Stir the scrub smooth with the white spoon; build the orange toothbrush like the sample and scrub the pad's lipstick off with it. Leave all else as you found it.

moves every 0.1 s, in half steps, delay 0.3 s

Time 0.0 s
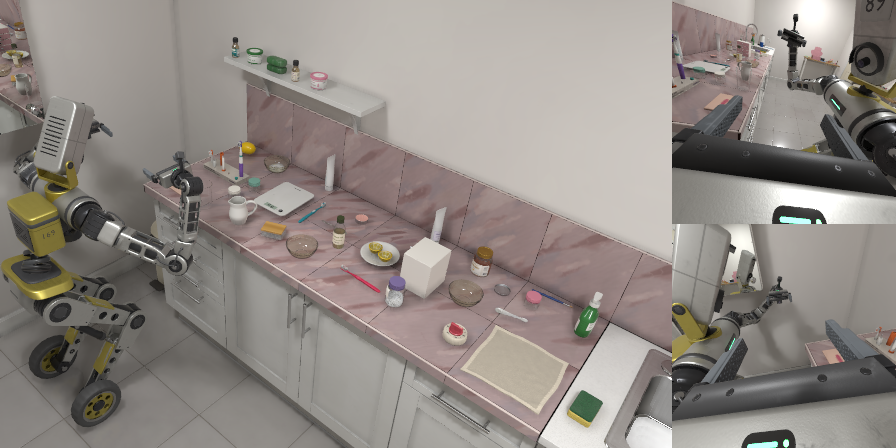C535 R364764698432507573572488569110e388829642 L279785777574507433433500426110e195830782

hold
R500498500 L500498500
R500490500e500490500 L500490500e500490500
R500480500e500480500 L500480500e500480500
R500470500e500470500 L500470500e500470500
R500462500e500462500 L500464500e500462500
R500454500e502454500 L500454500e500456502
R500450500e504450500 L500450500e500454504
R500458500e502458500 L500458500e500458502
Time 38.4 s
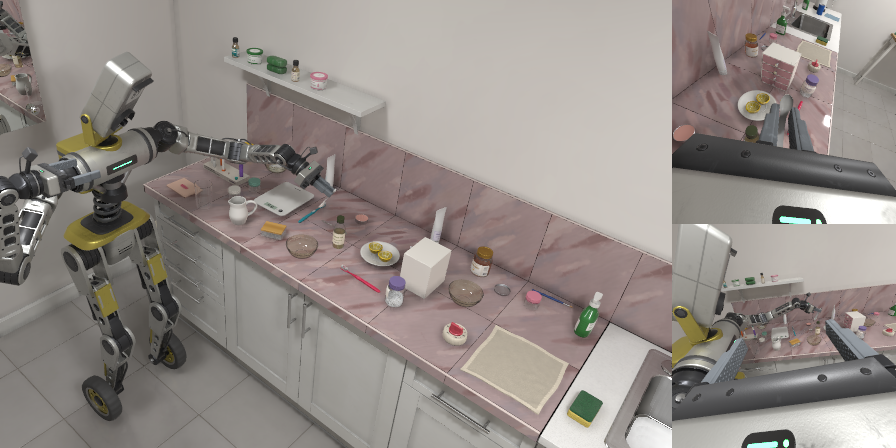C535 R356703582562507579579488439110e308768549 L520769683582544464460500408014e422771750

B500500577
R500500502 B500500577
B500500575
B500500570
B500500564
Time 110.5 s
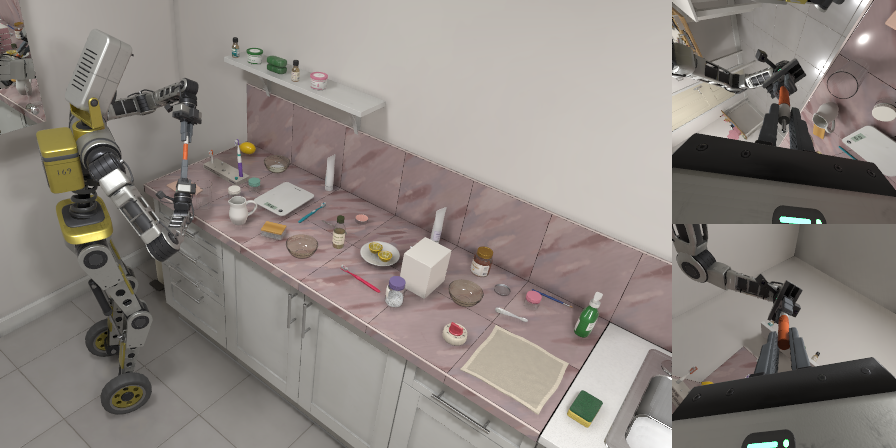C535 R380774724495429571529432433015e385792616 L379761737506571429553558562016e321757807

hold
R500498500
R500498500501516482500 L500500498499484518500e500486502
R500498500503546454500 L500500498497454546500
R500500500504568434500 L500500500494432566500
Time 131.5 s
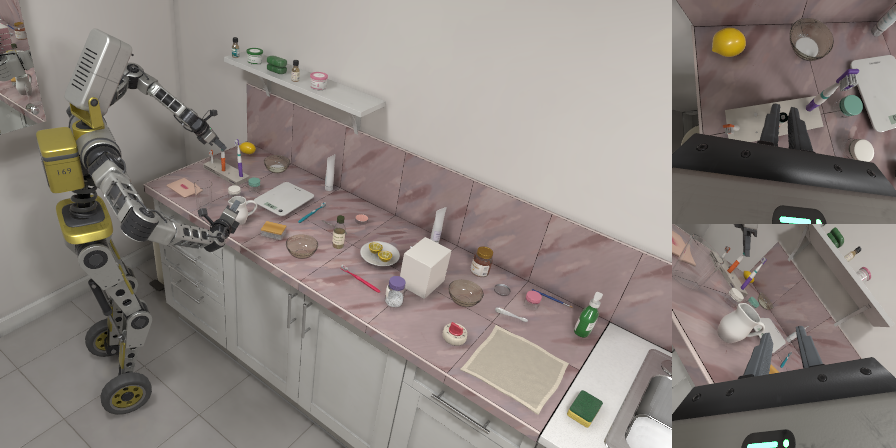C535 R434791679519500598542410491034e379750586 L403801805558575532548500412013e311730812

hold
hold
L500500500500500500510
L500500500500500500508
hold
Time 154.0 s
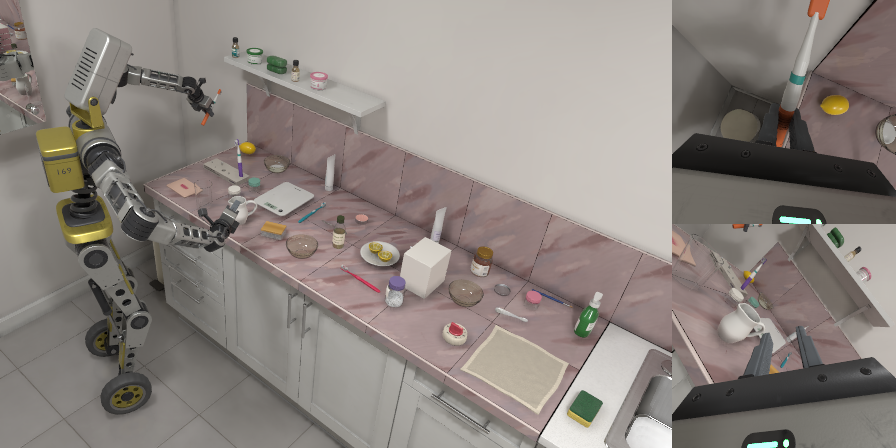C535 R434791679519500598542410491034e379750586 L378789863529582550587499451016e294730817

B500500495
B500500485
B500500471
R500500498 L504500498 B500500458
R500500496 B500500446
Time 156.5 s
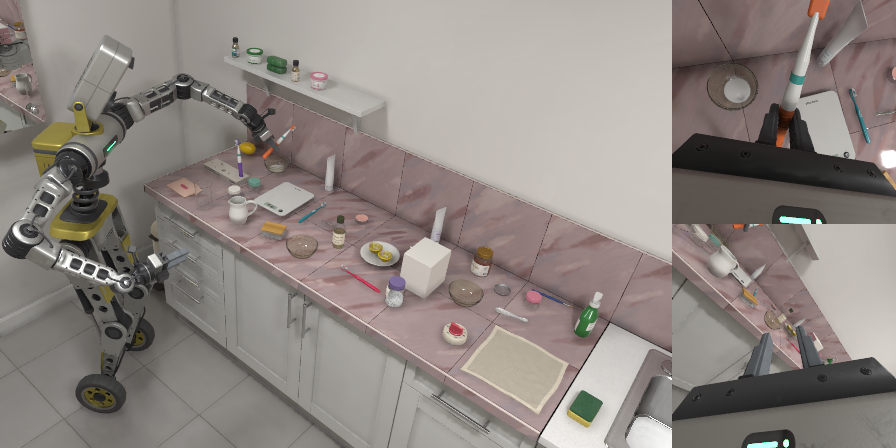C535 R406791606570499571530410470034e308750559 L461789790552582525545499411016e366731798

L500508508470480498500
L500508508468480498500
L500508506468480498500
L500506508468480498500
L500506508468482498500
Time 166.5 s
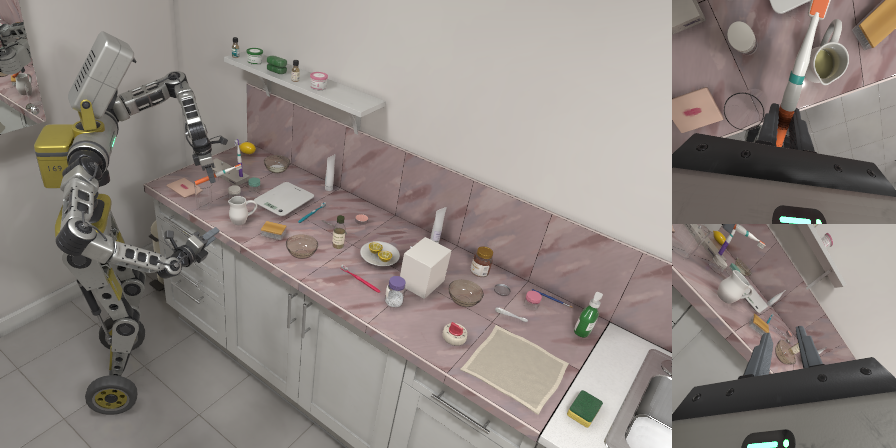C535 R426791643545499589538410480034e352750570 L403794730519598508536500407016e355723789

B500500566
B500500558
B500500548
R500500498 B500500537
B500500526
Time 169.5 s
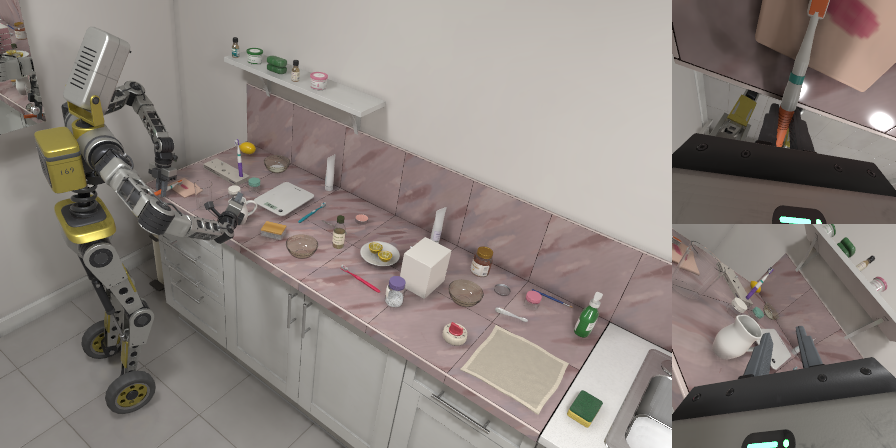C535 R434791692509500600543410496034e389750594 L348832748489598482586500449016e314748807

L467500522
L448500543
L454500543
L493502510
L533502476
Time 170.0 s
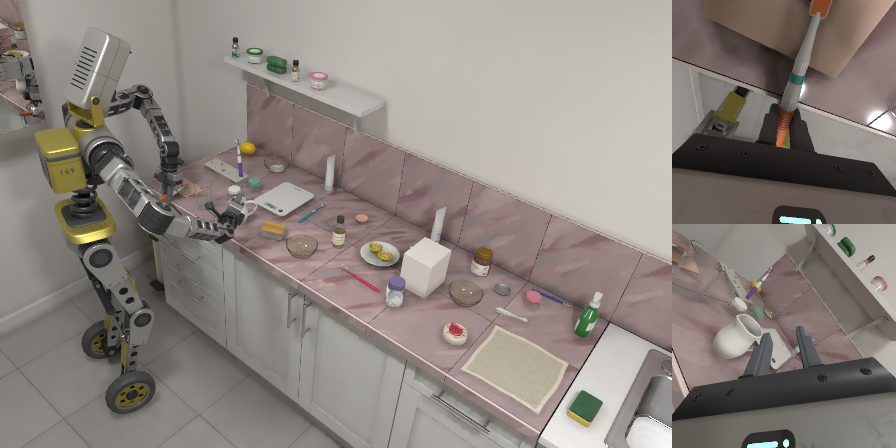C535 R434791692509499600543410496034e389750594 L350832745489598482586500448016e314748807

L551500455
L544500457
L507500490
L467500524
L448500543
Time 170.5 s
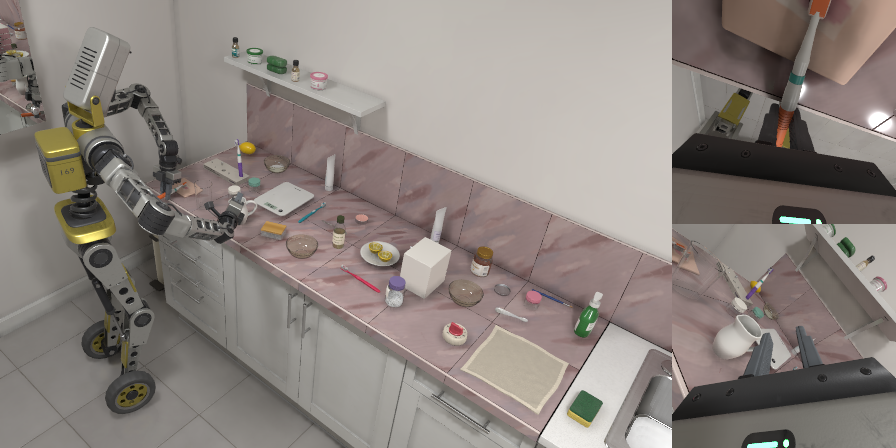C535 R434791692509500600543410496034e389750594 L354832743488598482586501448016e320749803

L454500541e446488531
L493500510e494494502
L533502476e539500480
L552502457
L546500457
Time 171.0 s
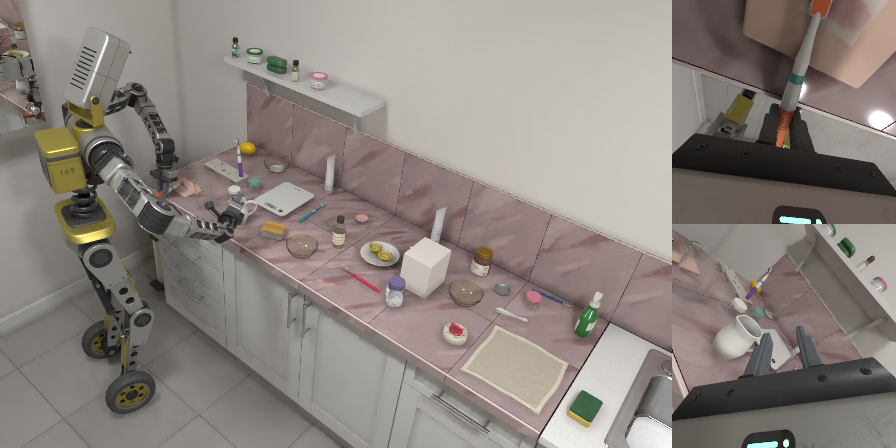C535 R434791692509499600543410496034e389750594 L346832749489598481586500449016e311747809

L505500488498500500500
L467500524
L449500545
L454500543
L493502510
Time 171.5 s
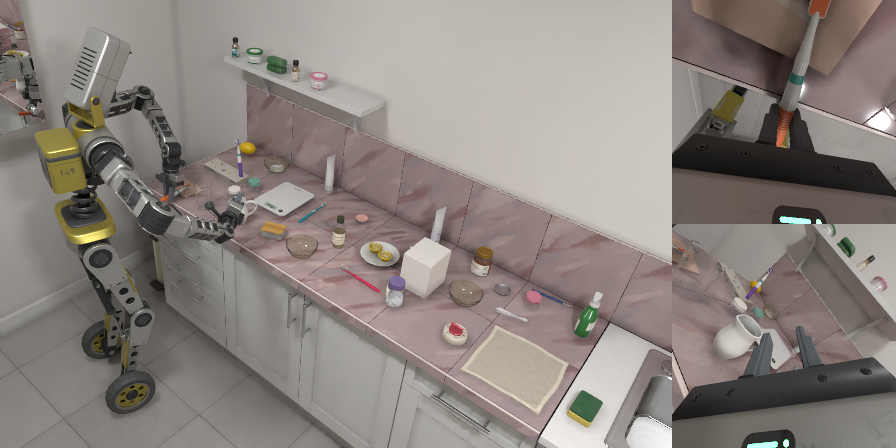C535 R435791692509499600543410496034e389750594 L353832743489598482586500448016e317748805

L533502474
L551500455
L546500457
L507500488
L465500524
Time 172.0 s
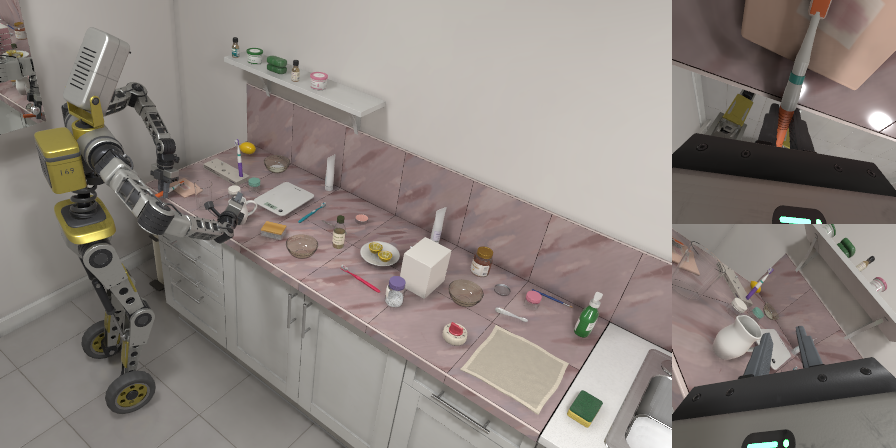C535 R434791692509500600543410496034e389750594 L351832745488598482586501449016e317749805

L449500545e446484533
L456502543
L494502508
L529500478
L531500476
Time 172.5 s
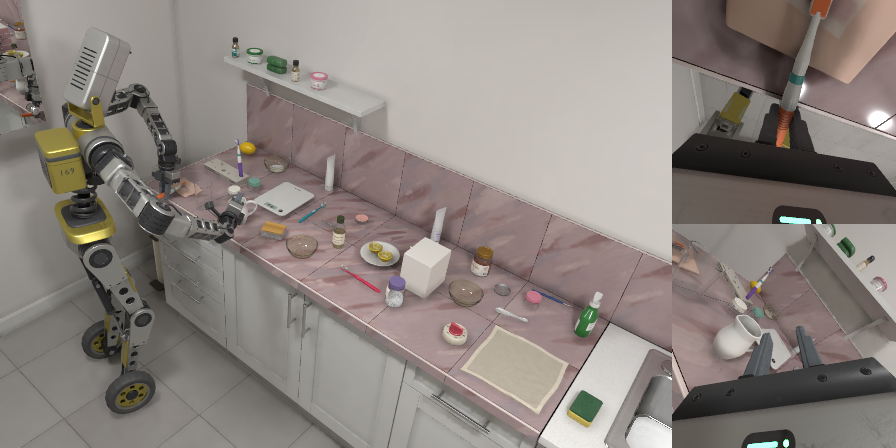C535 R434791692509499600543410496034e389750594 L348832748489598481586500449016e311747809

L511500489
hold
hold
hold
L521500481
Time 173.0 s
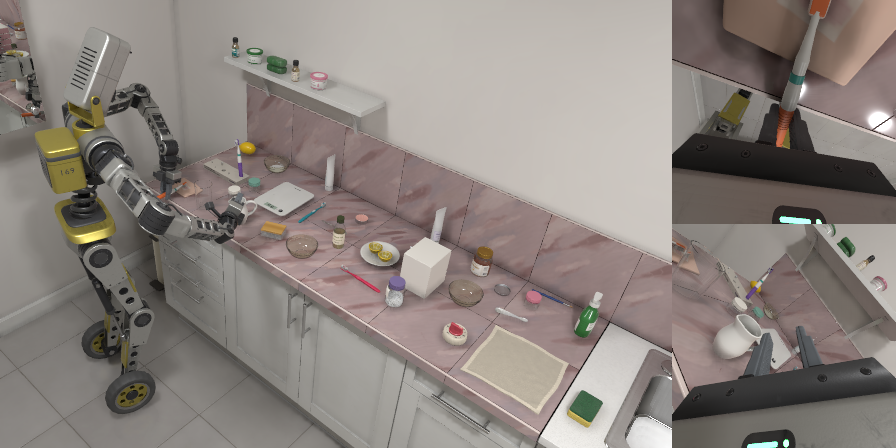C535 R434791692509500600543410496034e389750594 L351832745488598481586500449016e316748806

L534500466
L507500488
L467502524
L449502545
L454500541
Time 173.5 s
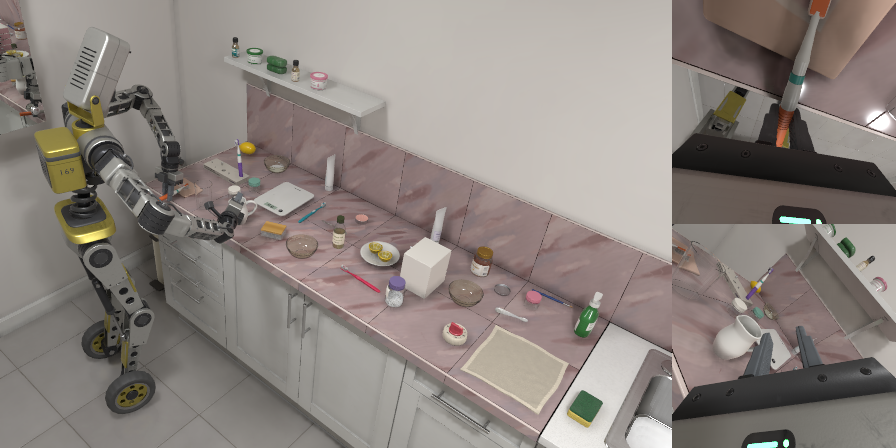C535 R434791692509499600543410496034e389750594 L355832741488598481586500448016e320749804

L492500508
L533500476
L552500457e562502464
L546500457e552504467
L507500488e508502496
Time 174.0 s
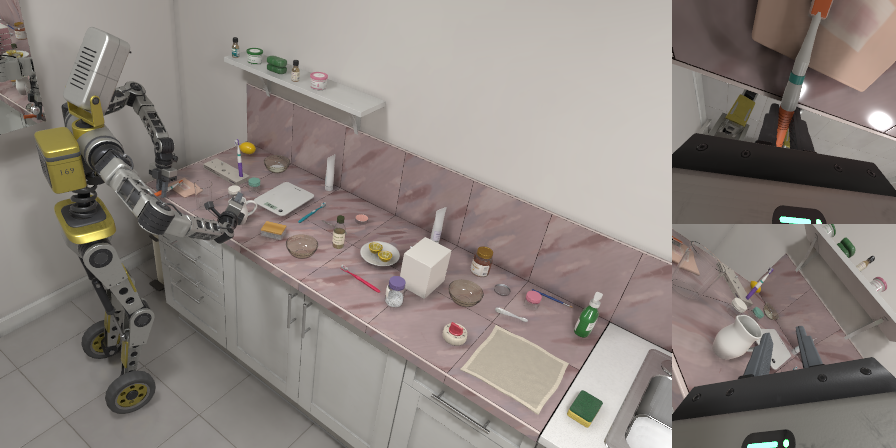C535 R434791692509500600543410496034e389750594 L348832748489598481586500449016e314748807

L467500524e465498522
L449502545e442494535
L454502543e448490529
L493500510
L533500476
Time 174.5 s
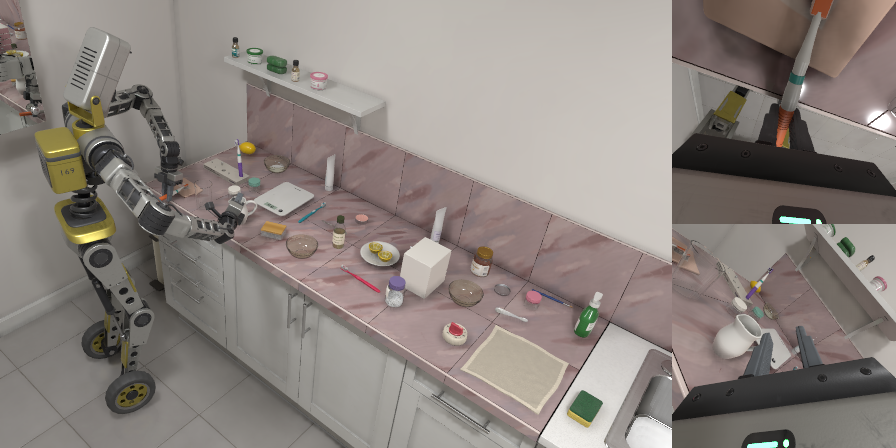C535 R434791692509499600543410496034e389750594 L350832745489598481586500449016e314748807

L551502455
L543500455
L505500488
L467500524
L449500545
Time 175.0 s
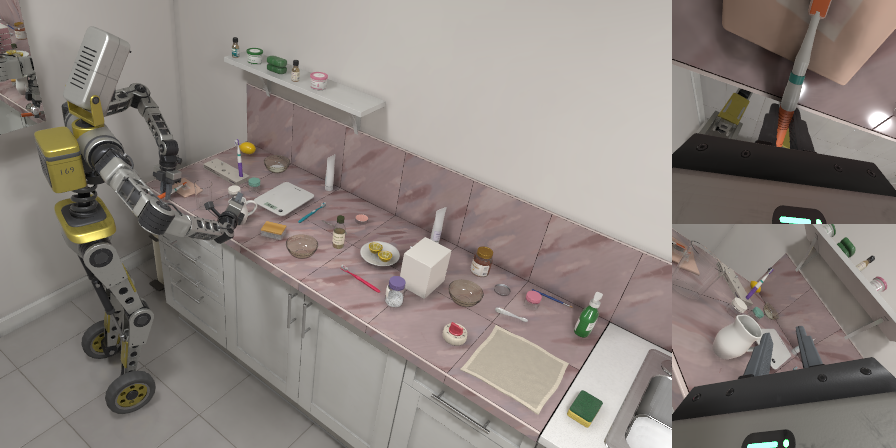C535 R434791692509499600543410496034e389750594 L354832743488598482586501449016e320749803

L454500543
L495502510
L535502476
L551500455e562504464
L543500455
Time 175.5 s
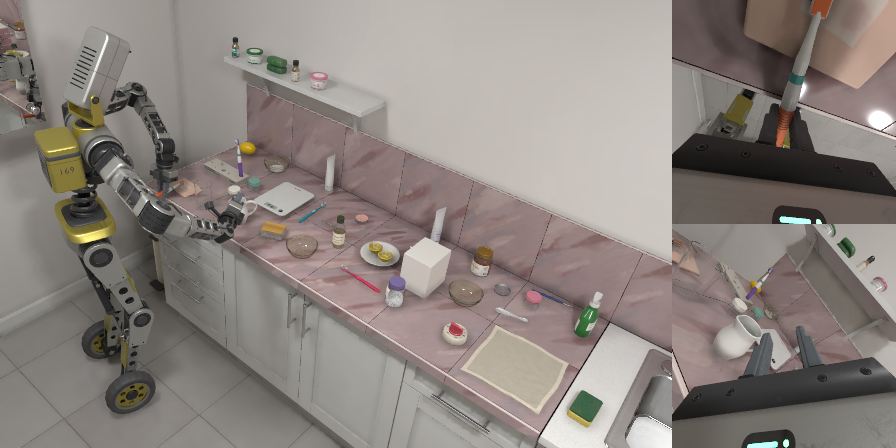C535 R434791692509499600543410496034e389750594 L346832749489598481586500449016e311748809

L505500488
L467500524
L449500545
L454500543
L493502510
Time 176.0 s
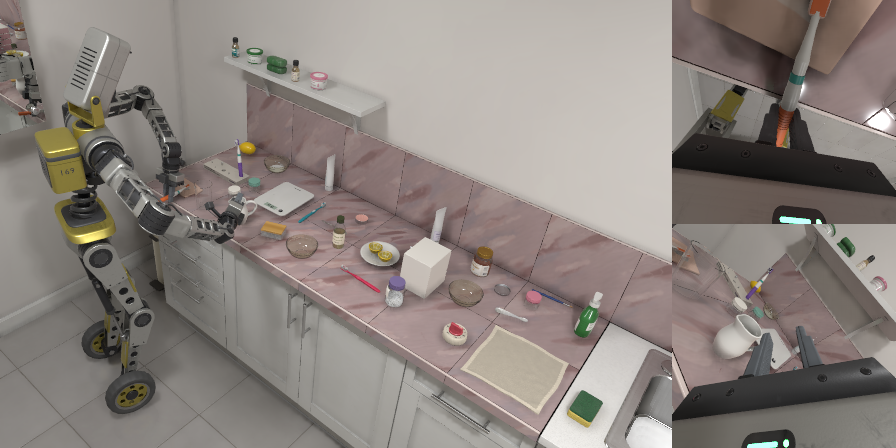C535 R435791692509499600543410496034e389750594 L353832743488598482586500448016e317748805

L533502476
L551500455
L546500457
L507500488
L465500524e469490520
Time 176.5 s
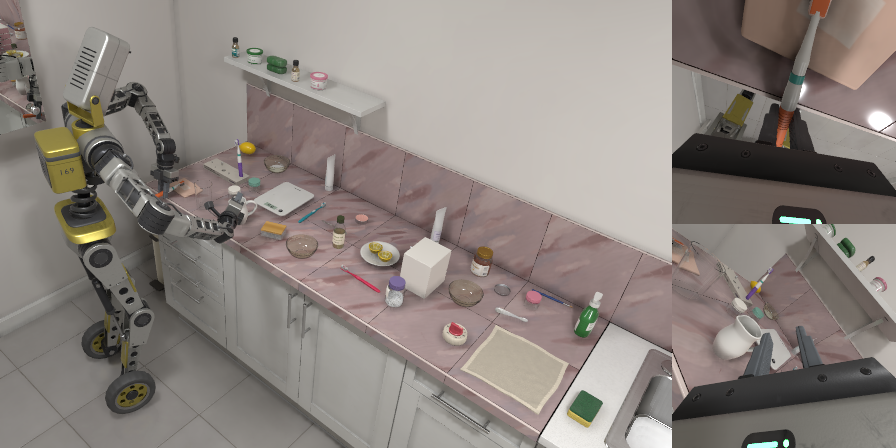C535 R434791692509500600543410496034e389750594 L351832745488598482586501449016e317749805

L449500545
L456500543
L493502510
L533502474
L551500455
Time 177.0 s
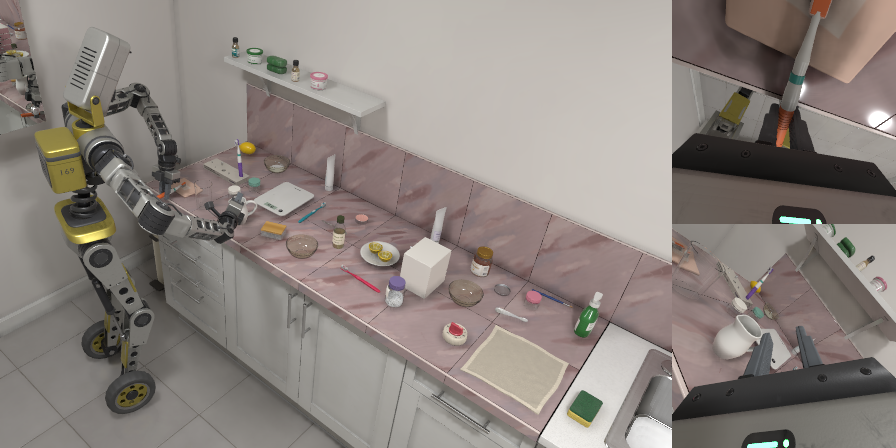C535 R434791692509499600543410496034e389750594 L348832748489598481586500449016e311747809

L544500457
L507500488
L467500524
L449500545
L454500543e448488529
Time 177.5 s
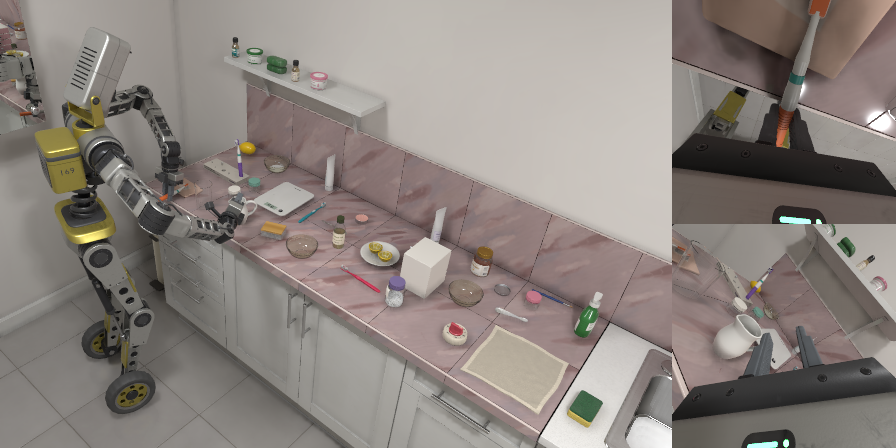C535 R434791692509499600543410496034e389750594 L355832741488598481586501448016e320749804

L493500510e494494502
L531502478e535502482
L531502474
L513500489
hold
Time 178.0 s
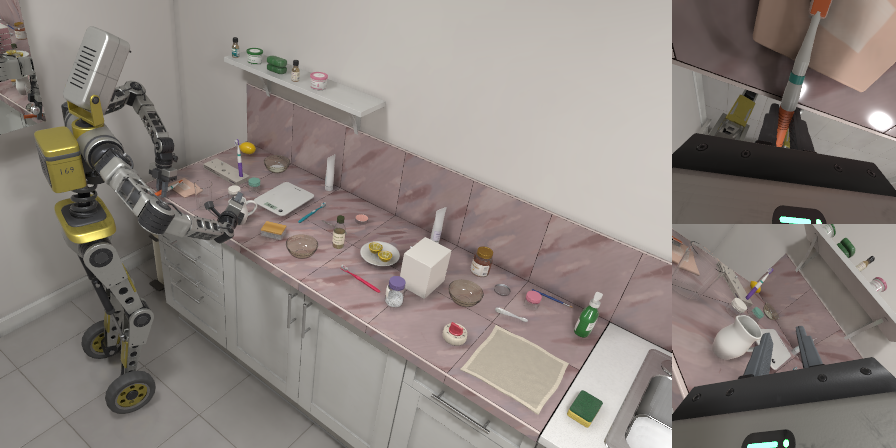C535 R434791692509500600543410496034e389750594 L348832748489598481586500449016e314747807

hold
hold
L519500481
L532500466
L507500488
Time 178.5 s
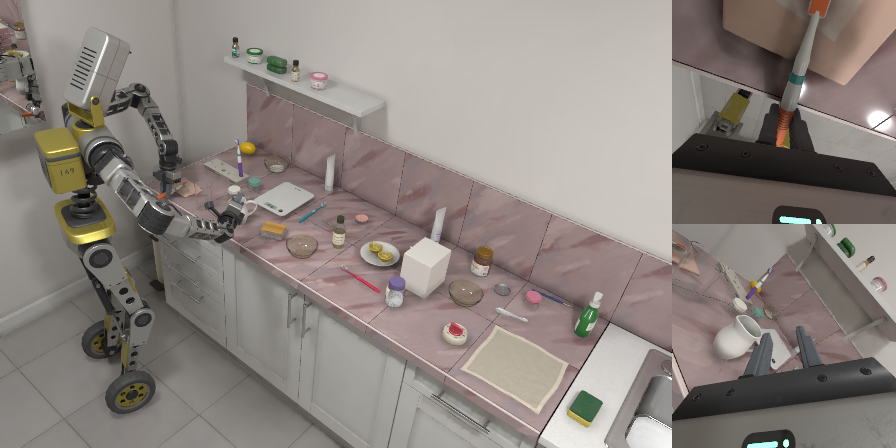C535 R434791692509499600543410496034e389750594 L351832745489598481586500449016e316748806

L469500522
L449500545
L454500543
L493502510
L533502474
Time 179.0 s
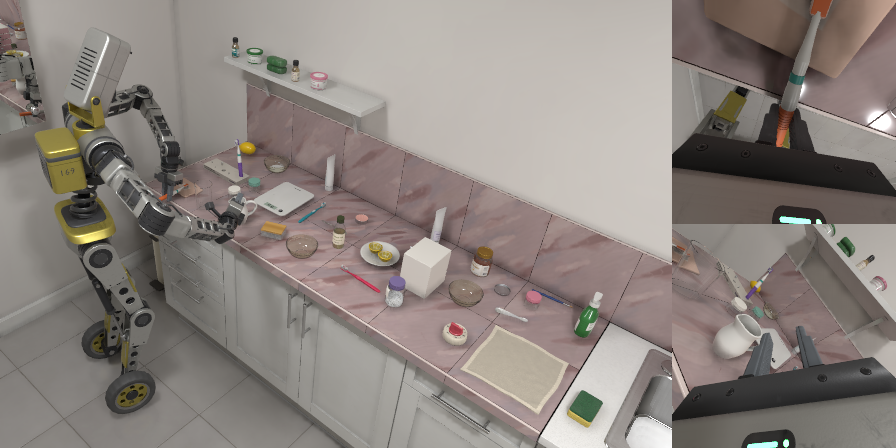C535 R434791692509499600543410496034e389750594 L350832745489598481586500449016e314748808

L551500455
L546500457e552504467
L507500488
L465502524
L447502545
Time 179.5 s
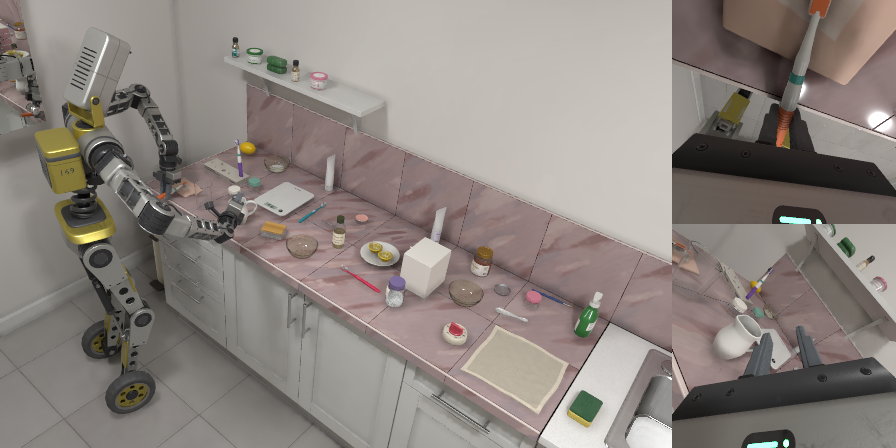C535 R434791692509499600543410496034e389750594 L354832743488598481586501449016e320749803

L454500543
L495500510
L535500476
L551500455
L544500457
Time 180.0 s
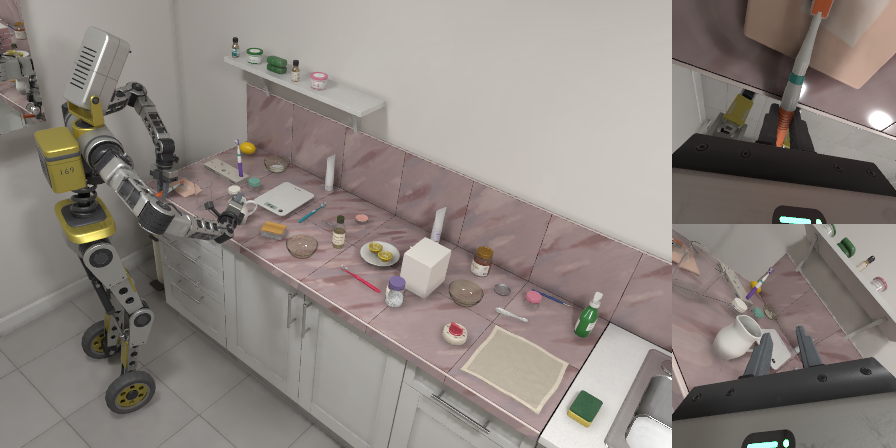C535 R434791692509499600543410496034e389750594 L346832749489598481586500449016e311747809

L505500488e512496493
L465500524
L448500543
L456500543
L495502510
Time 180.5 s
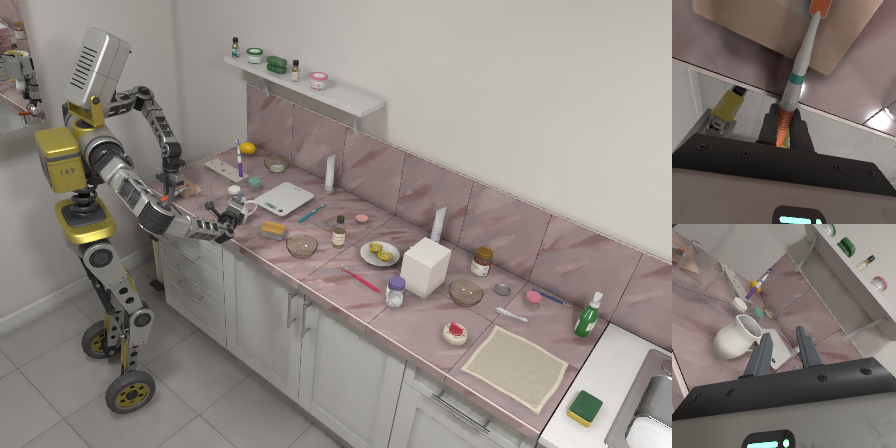C535 R434791692509499600543410496034e389750594 L353832743489598482586500448016e317748805

L533502476
L551500455
L544500457
L505500488
L467500524
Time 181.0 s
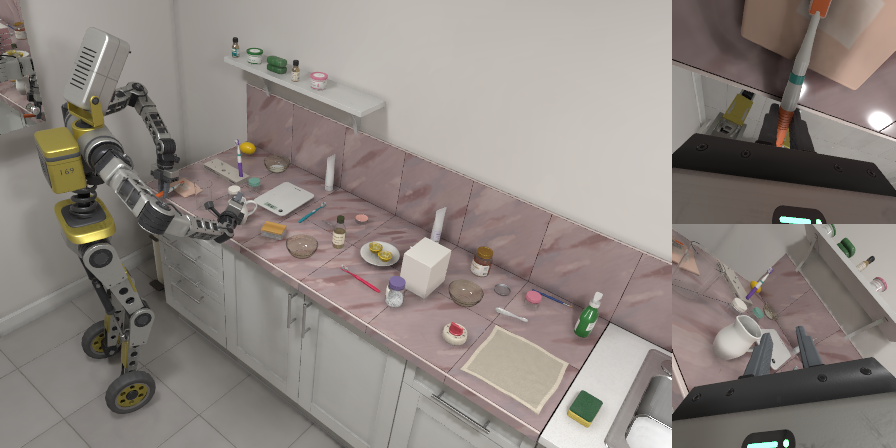C535 R434791692509500600543410496034e389750594 L351832745488598481586500449016e318748805

L449500545e446484533
L456500543e451486527
L495502510
L533502474
L549500455
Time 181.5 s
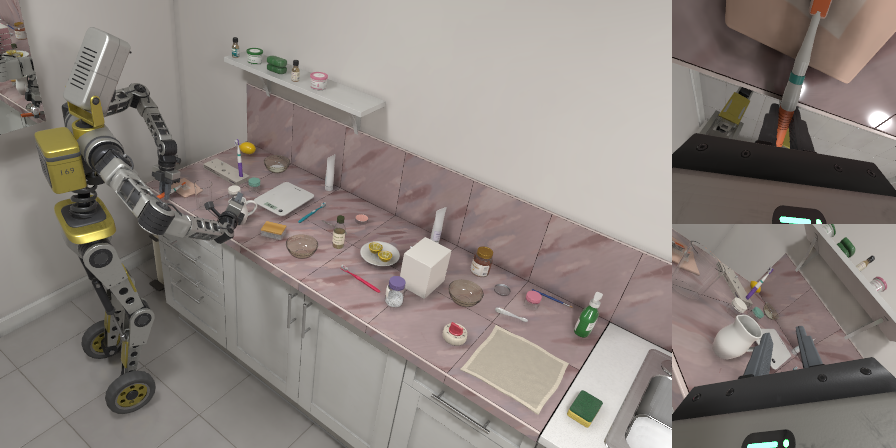C535 R434791692509499600543410496034e389750594 L347832748489598481586500449016e311747809

L544500457
L505500490
L467500524
L448500543
L456500541
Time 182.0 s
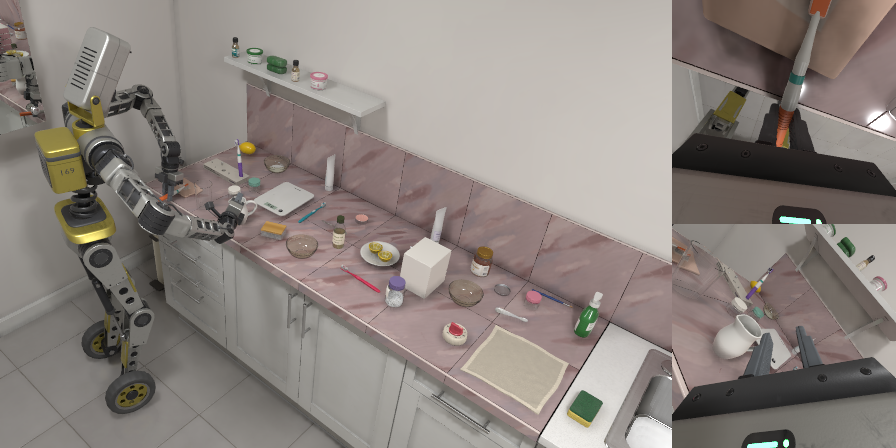C535 R434791692509499600543410496034e389750594 L355832741488598481586501448016e320748804

L495502510
L533502476
L549500455e558506467
L544500457e550502469
L507500490
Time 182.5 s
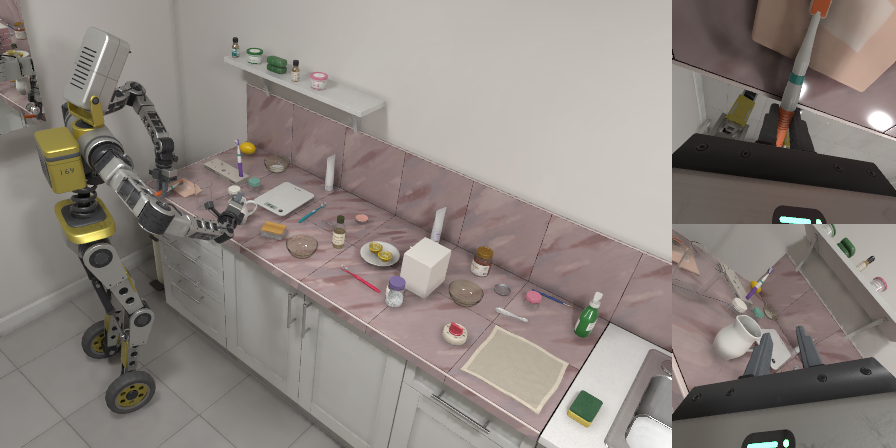C535 R434791692509500600543410496034e389750594 L348832748489598481586500449016e314748807

L467500524
L448500543
L451500545
L470500528
hold
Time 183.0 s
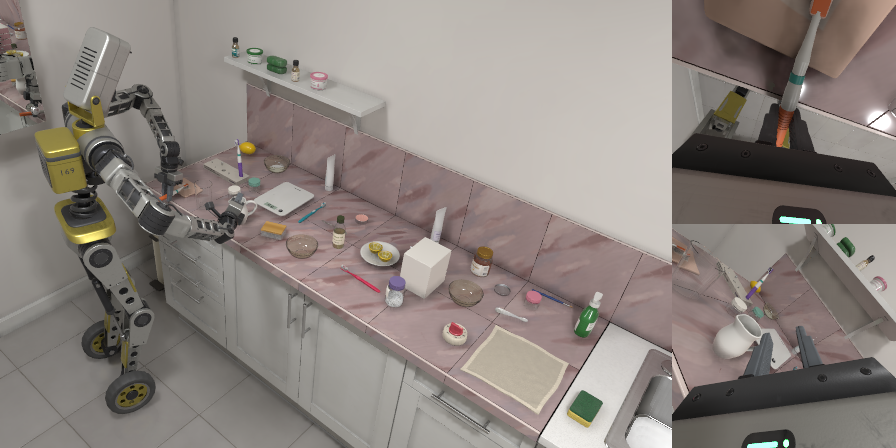C535 R434791692509499600543410496034e389750594 L350832745489598481586500449016e314747807

L500502502
hold
hold
hold
L506480506500504496500
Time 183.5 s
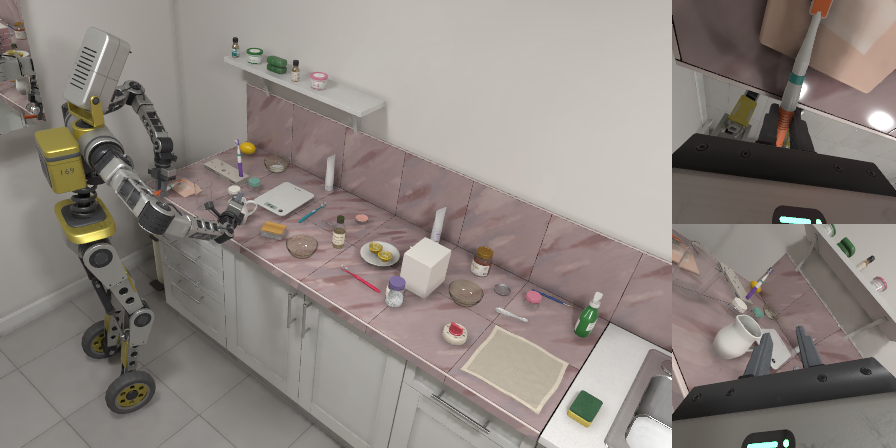C535 R434791692509499600543410496034e389750594 L345832750489598481586500449016e309747810

L513462513499508490500
L523458525501514482500
L534466532502520474500
L538470536502522470500
L538472536502522470500e459482514
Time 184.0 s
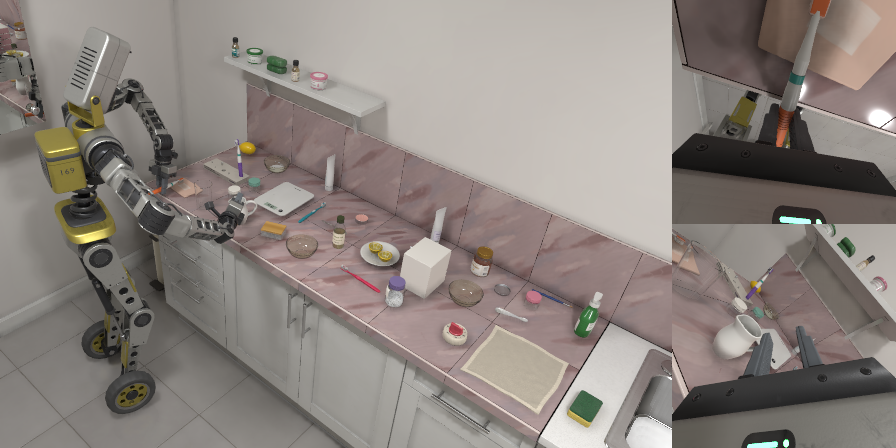C535 R434791692509499600543410496034e389750594 L347827752493598482583496445016e305743811

L538472536502520468500e461484510
L538474536502520468500
L536474534504518468500
L536476532504518468500
L534478532504518468500
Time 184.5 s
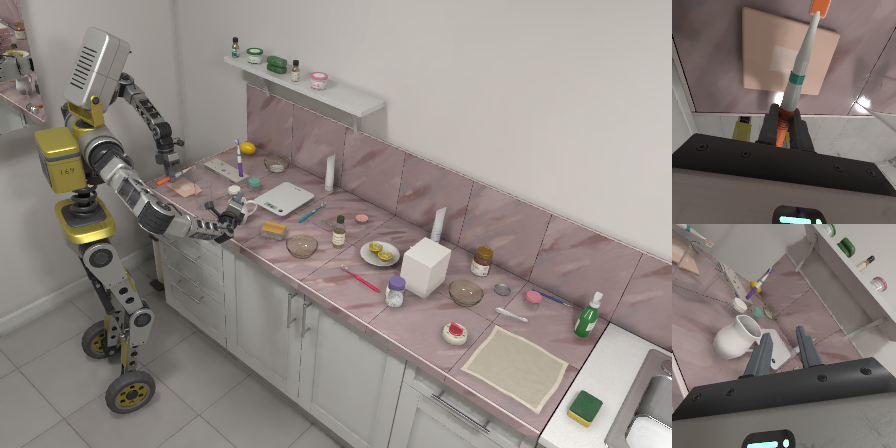C535 R434791692509499600543410496034e389750594 L357819762517597483567476430016e295739815

L534480532506516468500
L534482532508516467500
L532482530508516465500
L532484530508514465500
L530484528508514467500e472504502
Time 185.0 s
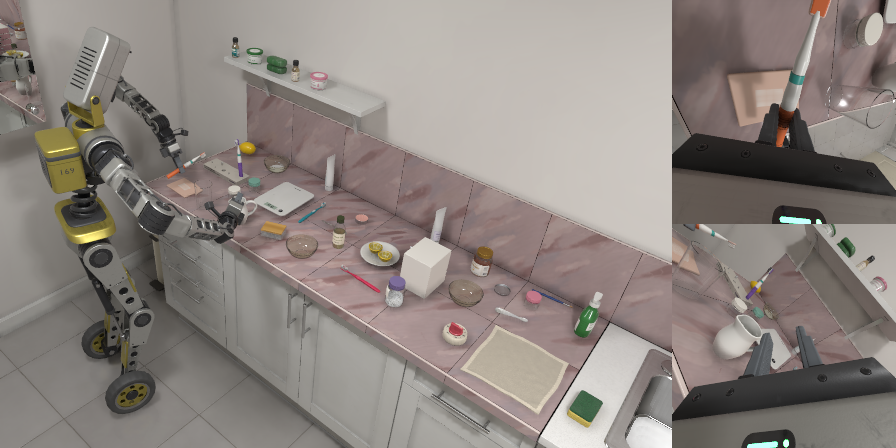C535 R434791692509499600543410496034e389750594 L367813771543589482544462419016e284741816

L530486526510514467500
L530486528510514467500
L528488526510514467500
L528488526512514467500
L525488525512514467500
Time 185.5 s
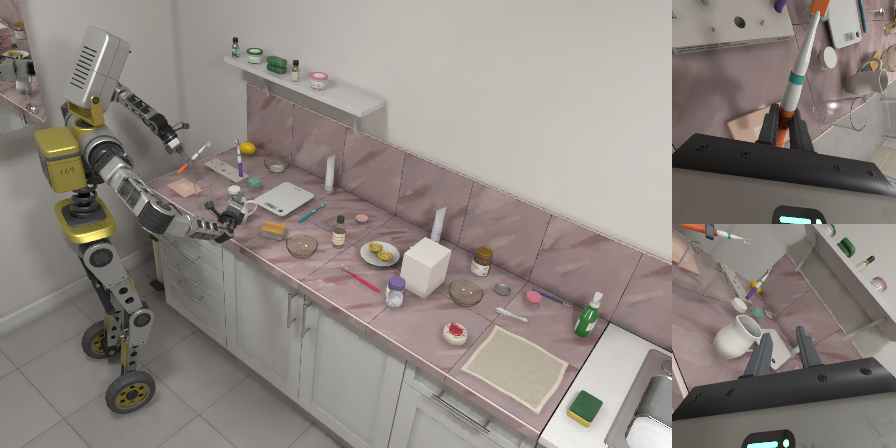C535 R434791692509499600543410496034e389750594 L375809778566573481520459411016e277743817

L525490525512514467500
L525492525512514467500
L525490525512514467500
L523490523514514467500
L521492523514514469500
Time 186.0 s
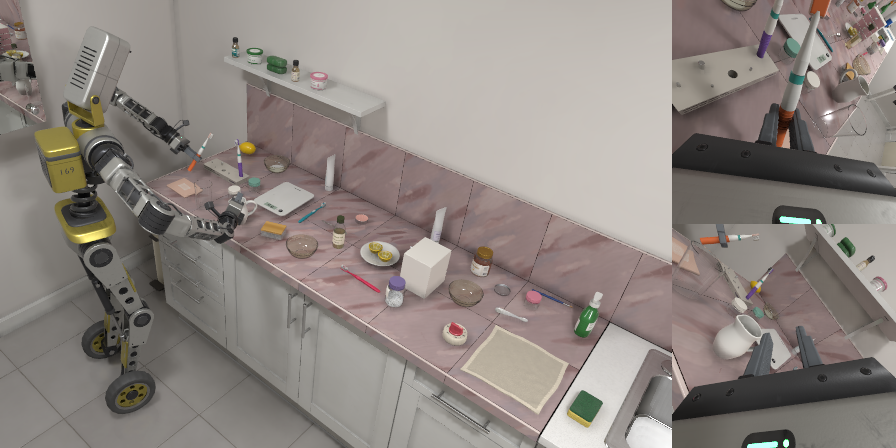C535 R434791692509500600543410496034e389750594 L382806785582552478495467406016e274749816

L521492523514514469500
L523492521514514469500
L521494521514514469500
L519498521514514469500
L515516515511510477500
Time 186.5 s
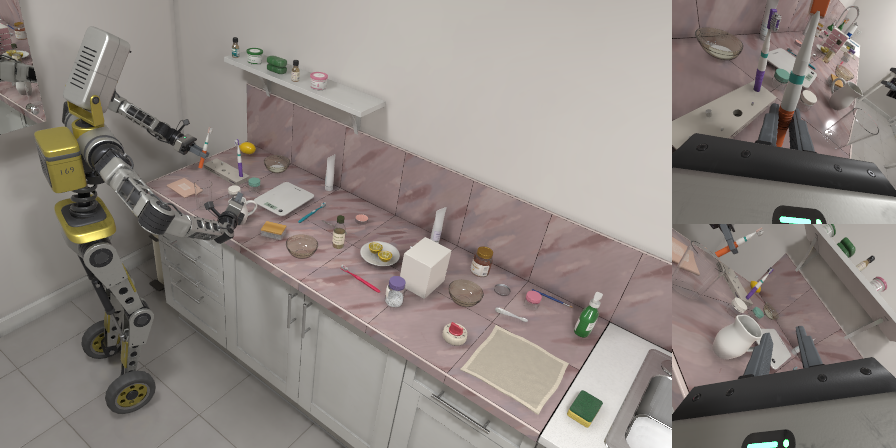C535 R434791692509500600543410496034e389750594 L389804791591529471475484404016e274757815

L508534508505506488500
L502526504502502494500
L500510502
hold
hold
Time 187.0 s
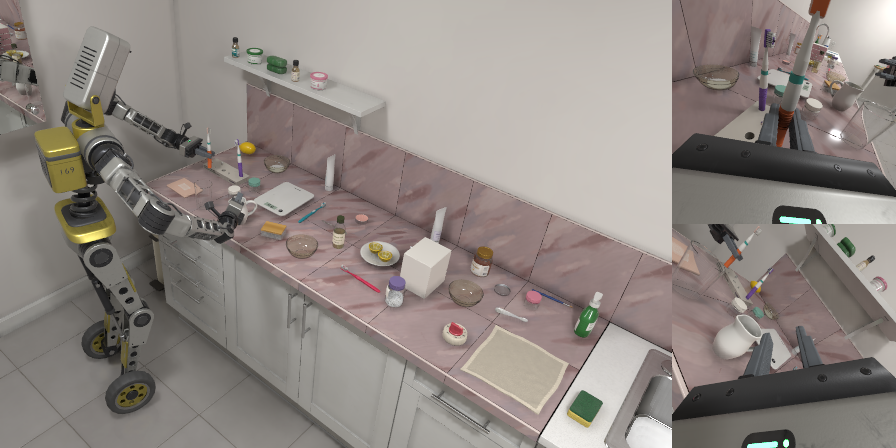C535 R434791692509500600543410496034e389750594 L392808795592514464464499407016e279764814

hold
L516500507
L533502516
L541502520e546494499
L539504522e550488499
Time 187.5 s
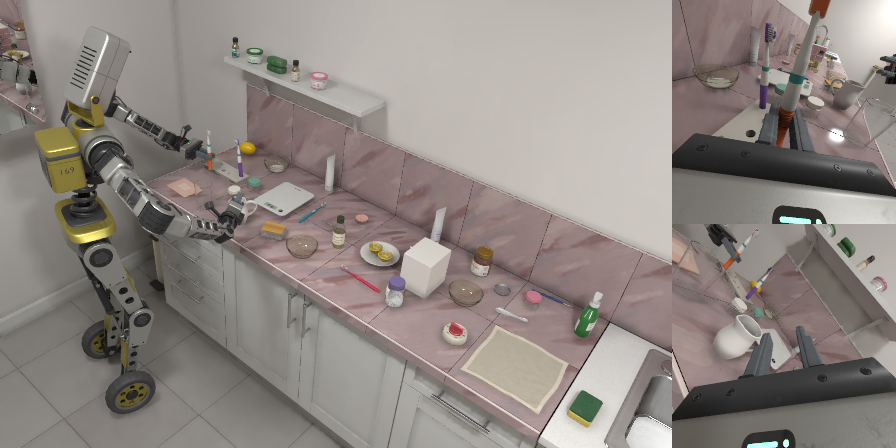C535 R434791692509500600543410496034e389750594 L393808796593513465464499407016e280764814

L539504522e550490495
L537506522
L525510515
L512518507
L504522502
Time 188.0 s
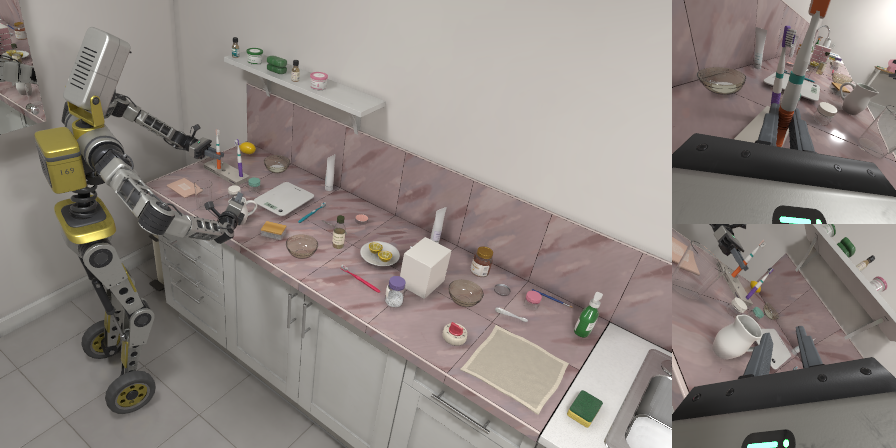C535 R434791692509499600543410496034e389750594 L403809801593513464464499407016e294763812

L500520500
L500510500
L500508500502500502500
hold
hold
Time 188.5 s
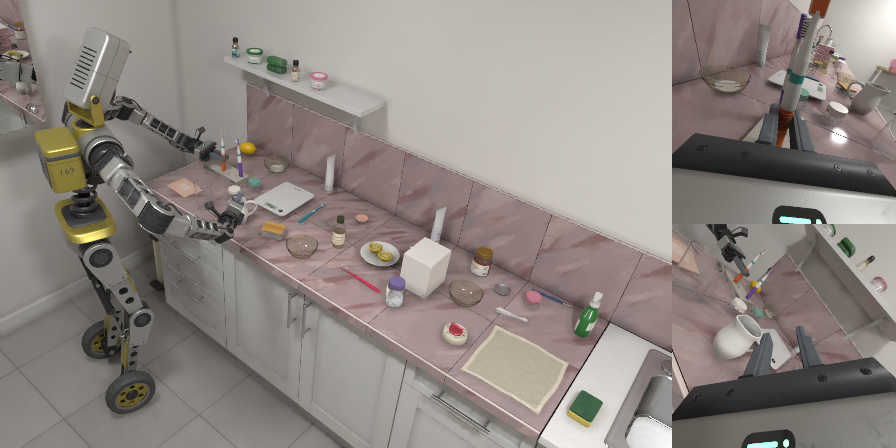C535 R434791692509499600543410496034e389750594 L406813803593512464464499407016e297765811

hold
L500500500
L500494500
L502492500
L504496498
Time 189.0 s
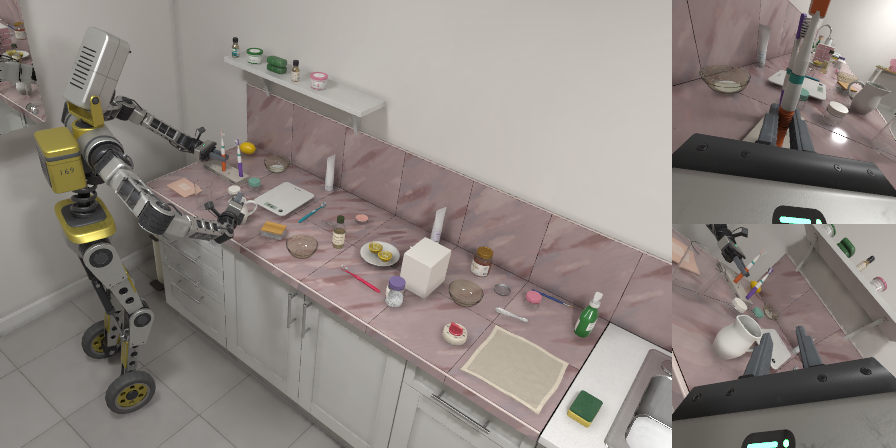C535 R434791692509499600543410496034e389750594 L406813803593513464464500407016e297765811

L504506498
L502514500
L500510500
hold
hold
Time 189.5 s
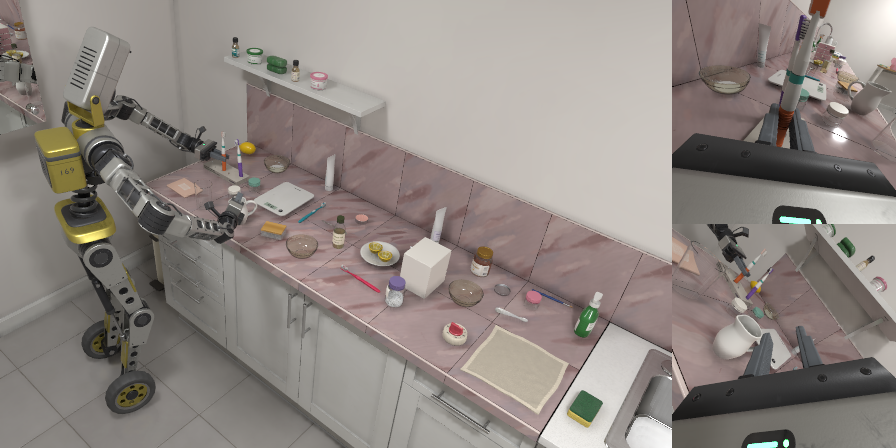C535 R434791692509499600543410496034e389750594 L407813802593514465464500407016e297765811

hold
hold
L496500500
L494494502
L494492502
